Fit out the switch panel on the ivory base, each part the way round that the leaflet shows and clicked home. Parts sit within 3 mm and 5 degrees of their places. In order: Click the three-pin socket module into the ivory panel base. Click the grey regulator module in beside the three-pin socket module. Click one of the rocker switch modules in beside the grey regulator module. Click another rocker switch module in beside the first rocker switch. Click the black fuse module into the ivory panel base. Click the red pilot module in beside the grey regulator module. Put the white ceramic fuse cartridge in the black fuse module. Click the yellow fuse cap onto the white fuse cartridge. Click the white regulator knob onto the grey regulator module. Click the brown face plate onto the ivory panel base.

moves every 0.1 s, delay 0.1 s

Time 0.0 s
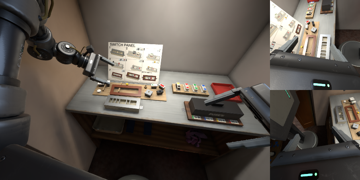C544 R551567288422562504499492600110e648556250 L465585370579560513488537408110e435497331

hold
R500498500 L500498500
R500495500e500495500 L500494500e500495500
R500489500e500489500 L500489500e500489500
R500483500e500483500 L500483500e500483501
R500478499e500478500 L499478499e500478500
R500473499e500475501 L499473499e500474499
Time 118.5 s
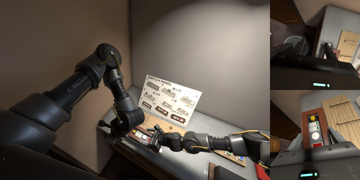C544 R511680324432562539550500586090e609602282 L465655314470594518550500586064e468552343

hold
R500500500
hold
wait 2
R501500500498500501500
R502501500495500503500
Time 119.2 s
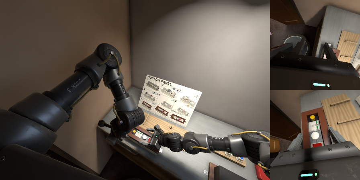C544 R511680324432562539550500586090e609602282 L465655314470594518550500586064e468552343

R502502501493500505500
R502503501492500507500
R500503501494500506500
R498502501
R497501501499500500500
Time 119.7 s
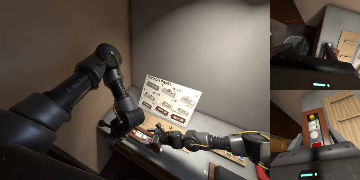C544 R512681325427560533550514586090e609602281 L465655314470594518550500586064e468552343

R498501501498499498500
R498501500498499497500
R497501498
R497501496503500498500
R497502496509500495500
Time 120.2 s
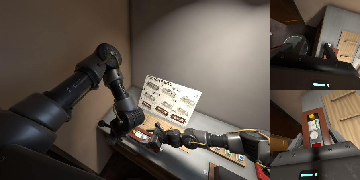C544 R511682325429563531550514586090e608602283 L465655314470594518550500586064e468552343

R498503497512500494500
R500504499508500496500
R501504500
R501505501
R501506500
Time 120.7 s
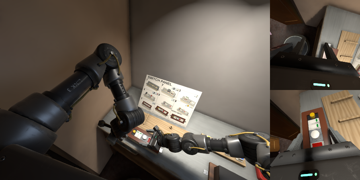C544 R511683324433563538550501587090e608604282 L465655314470594518550500586064e468552343

R500506500
R500507500
R500509500
R500512500
R501514500
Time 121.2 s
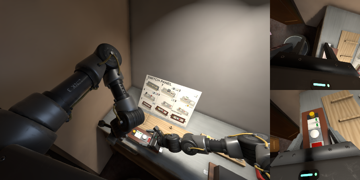C543 R511685325432562539550500587090e607605282 L465655314470593518550500586064e468552344

R501516500499500498500
R500518500
R500520500
R500501502499500499500
R500500501
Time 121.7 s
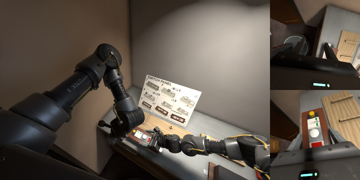C543 R511686326431561540550500587090e607606281 L465655314470593518550499586064e468552345

R500500501
R500500501499500499500
hold
hold
R501500500499500498500
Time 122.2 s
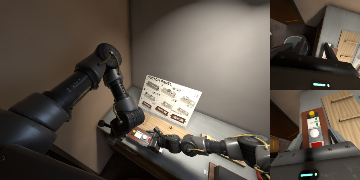C544 R511685325432561539550500587090e607606281 L465655314470594518550500586064e468552344

R501499500
hold
R501499500499500499500
hold
hold
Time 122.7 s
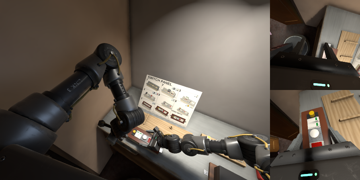C544 R511685324432563539550500587090e607605281 L465655314470594518550500586064e468552343

hold
R500500500500500500500
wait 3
R500500500500500500520
hold
hold
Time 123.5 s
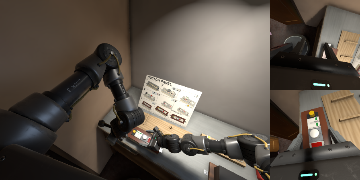C544 R511686324433563539550500587090e607605281 L465655314470594518550500586064e468552343

hold
hold
hold
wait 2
R500488499
R502475499
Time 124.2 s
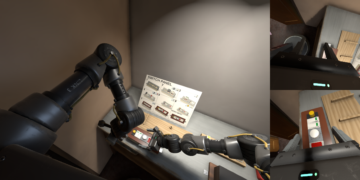C544 R511685324433563539550500587110e607605281 L465655314470594518550500586064e468552343

R508459497
R514451492499500499500
R525451485
R534457480
R537470479e538472478
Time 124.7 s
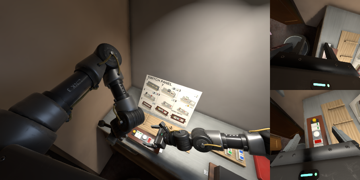C544 R518665320433564539550500586110e618593280 L465655314470594518550500586064e468552343

R534481481e531479477
R525491485e522488481
R517497490e515494485
R508500495e507498492
Re502499497
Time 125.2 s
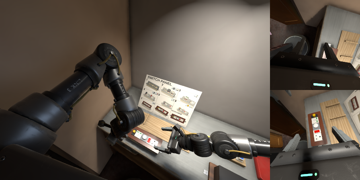C544 R531658313433564539550500587110e631584271 L465655314470594518550500586064e468552343

hold
R499500500
hold
hold
hold
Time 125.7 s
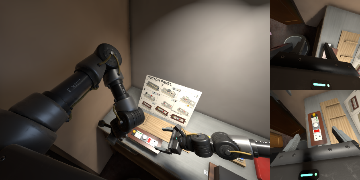C544 R531658313433564538550500587110e632584270 L465655314470594518550500586064e468552343

hold
hold
hold
hold
hold
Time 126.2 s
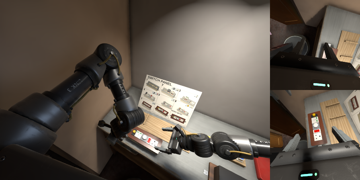C544 R531658313433564538550500587110e632584270 L465655314470594518550500586064e468552343

done
